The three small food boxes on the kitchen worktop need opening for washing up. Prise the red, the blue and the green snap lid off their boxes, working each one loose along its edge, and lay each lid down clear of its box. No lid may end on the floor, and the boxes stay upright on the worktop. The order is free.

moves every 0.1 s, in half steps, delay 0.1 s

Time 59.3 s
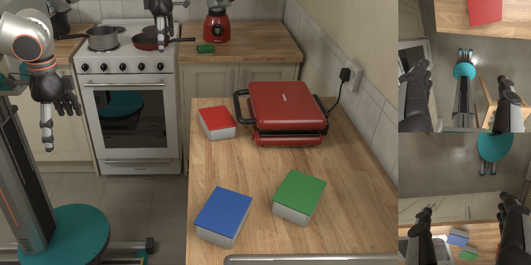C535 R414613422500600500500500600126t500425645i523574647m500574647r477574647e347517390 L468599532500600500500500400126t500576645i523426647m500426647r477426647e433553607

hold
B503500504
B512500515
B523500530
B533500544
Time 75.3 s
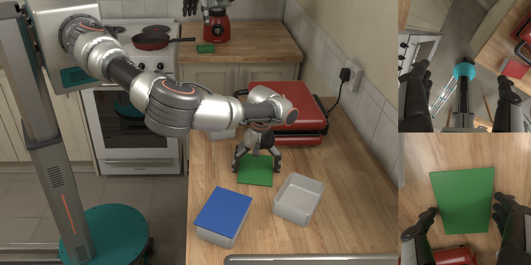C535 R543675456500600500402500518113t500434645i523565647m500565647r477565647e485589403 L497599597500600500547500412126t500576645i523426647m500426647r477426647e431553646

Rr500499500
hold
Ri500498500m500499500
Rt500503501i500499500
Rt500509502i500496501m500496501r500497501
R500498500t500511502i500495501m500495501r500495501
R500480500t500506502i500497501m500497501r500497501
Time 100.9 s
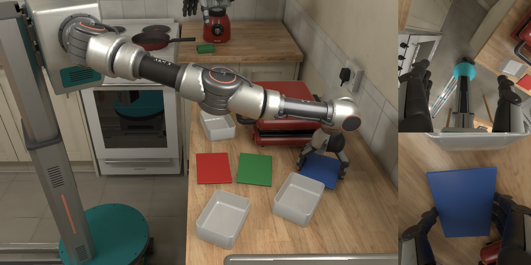C535 R592674452500600500413500550100t500440645i523558647m500558647r477558647e511601444 L497599597500600500547500412126t500576645i523426647m500426647r477426647e431553646

R501502502500502500500
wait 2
Rt500511501i500494501m500495501r500494501
Rt500499500i500499500m500500501r500500501
Ri500501500m500501500r500501500
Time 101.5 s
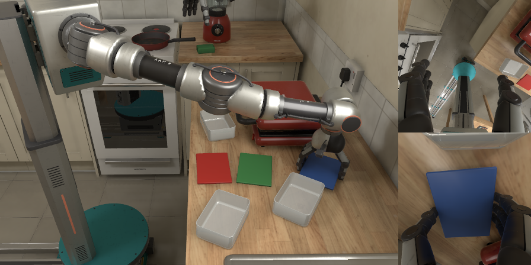C535 R593675452500600500414500550101t500440645i523558647m500559647r477559647e511601445 L497599597500600500547500412126t500576645i523426647m500426647r477426647e431553646

Rt500499500i500502500m500501500r500502500
Rt500499500i500502500m500502500r500502500
Rt500498500i500503500m500503500r500503500
Rt500494500i500505500m500505500r500506500
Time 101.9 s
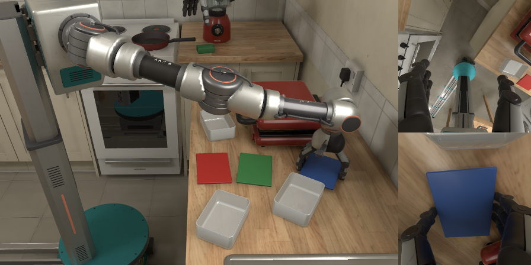C535 R593675452500600500414500550106t500437645i523561647m500561647r477561647e511601445 L497599597500600500547500412126t500576645i523426647m500426647r477426647e431553646

Rt500496500m500503500r500507500
Ri500502500r500506499
Rr500501500
R499490498t500497500i500503500m500504500r500502500
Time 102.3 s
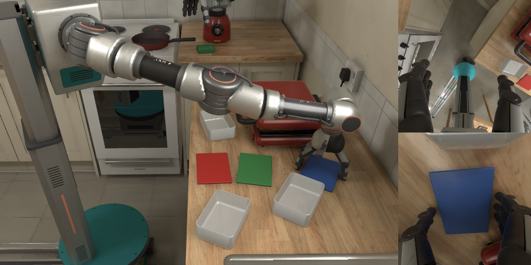C535 R593675452500600500414500550114t500433645i523565647m500565647r477568647e511601445 L497599597500600500547500412126t500576645i523426647m500426647r477426647e431553646

R499472498r500501500
R500452500r500499500
R501436502r500499500
R500424500
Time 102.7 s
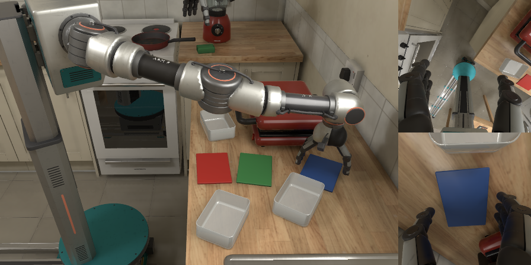C535 R593667452500600500414500550121t500430645i523568647m500569647r477568647e511599442 L497599597500600500547500412126t500576645i523426647m500426647r477426647e431553646

R500412500m500499500
R500406500
R500406500
R497406499
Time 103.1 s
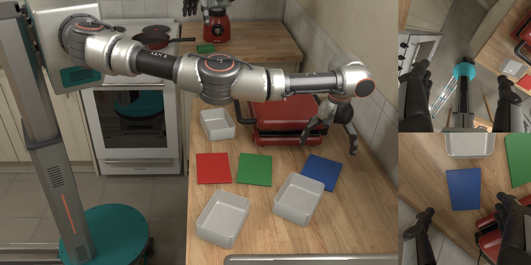C535 R593647452500600500414500550120t500430645i523568647m500568647r477568647e510590438 L497599597500600500547500412126t500576645i523426647m500426647r477426647e431553646

R496406500
R483412503
R464422506
R450438507
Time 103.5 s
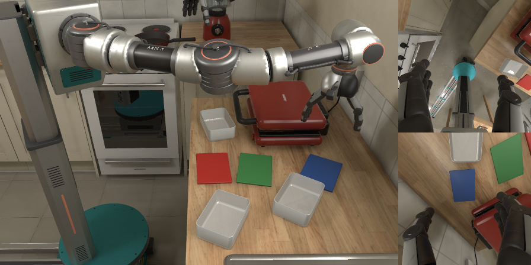C535 R590627452501600500414500550120t500430645i523568647m500568647r477568647e510581435 L497599597500600500547500412126t500576645i523426647m500426647r477426647e431553646

R443458506
R445474505
R455482506
R471490506
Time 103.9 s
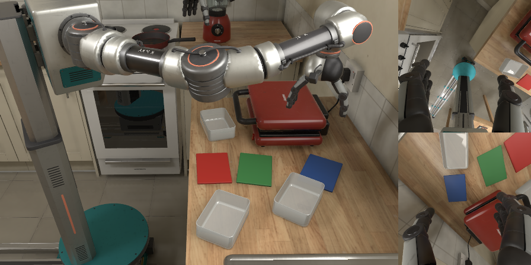C535 R579618453501600500414501550120t500430645i523568647m500568647r477568647e503580424 L497599597500600500547500412126t500576645i523426647m500426647r477426647e431553646

R488498503
hold
hold
hold
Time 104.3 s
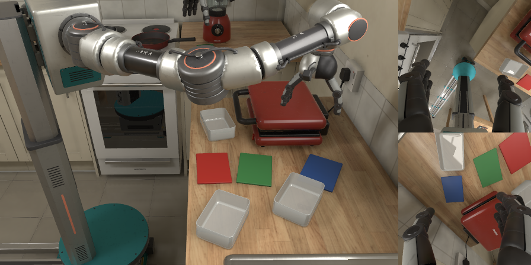C535 R575617454500600500414500550120t500430645i523568647m500568647r477568647e502580421 L497599597500600500547500412126t500576645i523426647m500426647r477426647e431553646

hold
hold
hold
hold
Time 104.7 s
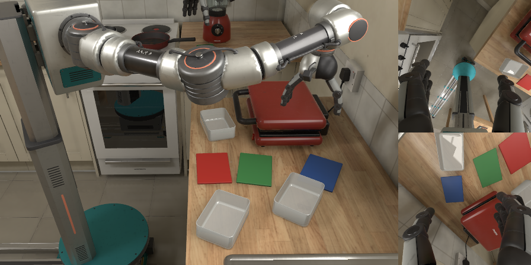C535 R575617454500600500414500550120t500430645i523568647m500568647r477568647e502580421 L497599597500600500547500412126t500576645i523426647m500426647r477426647e431553646

hold
hold
hold
hold
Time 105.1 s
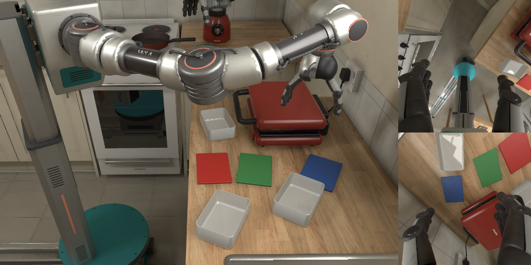C535 R575617454500600500414500550120t500430645i523568647m500568647r477568647e502580421 L497599597500600500547500412126t500576645i523426647m500426647r477426647e431553646

done
